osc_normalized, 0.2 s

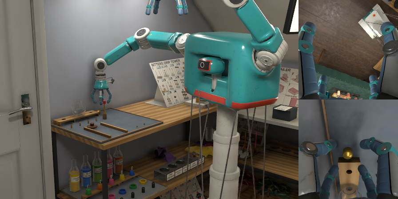R 335 -693 940, 0 0 -100, 48 88 0, 58, tips 0 -36 123, 35 0 124, 0 35 123, -35 0 123. L 504 240 1466, 0 0 -100, 0 -100 0, 126, tips 0 73 123, 73 0 123, 0 -73 123, -73 0 123. Base. Camera 1233 1346 1493, -50 -83 -24, -86 51 0

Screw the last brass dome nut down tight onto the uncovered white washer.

[-0.004, -0.011, -0.082, 0.000, 0.000, 0.000, 0.09, 0.000, 0.000, 0.000, 0.000, 0.000, 0.000, 0.000, 0.000, 0.000, 0.000, 0.000, 0.000, 0.000, 0.000, 0.000, 0.000, 0.000, 0.000, -1.00, 0.000, 0.000, 0.000, 0.000, 0.000, 0.000, 0.000, 0.000, 0.000, 0.000, 0.000, 0.000, 0.000, 0.000, 0.000]
